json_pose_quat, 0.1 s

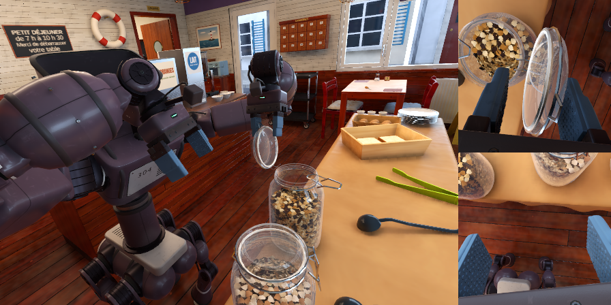R 605 -146 345, 48 12 -87, 23 -97 0, 94. L 646 98 324, 14 -34 -93, -99 -6 -13, 48. Camera 915 -432 537, -55 73 -41, 82 57 -10
{"right": {"position": [0.605, -0.146, 0.345], "rotation": [0.030, -0.960, -0.112, -0.254], "gripper": 0.094}, "left": {"position": [0.646, 0.098, 0.324], "rotation": [0.076, 0.706, -0.683, 0.172], "gripper": 0.048}}

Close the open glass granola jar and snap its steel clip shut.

{"right": {"position": [0.605, -0.146, 0.346]}, "left": {"position": [0.679, 0.098, 0.321], "rotation": [0.127, 0.697, -0.697, 0.113]}}
